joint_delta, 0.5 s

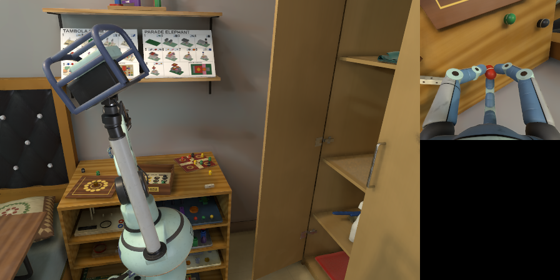R joints 85 43 76 33 54 -47, 110 -638 98, 29 -14 -95, 53 -80 28, 18, tips 0 -16 146, 15 9 146, -15 8 146. Torso joints 169. Base. Camera -150 1083 858, -18 -91 -36, -98 19 1

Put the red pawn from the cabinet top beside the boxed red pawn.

R555407672520528216485t500507497i491495496m509496496 B500500500
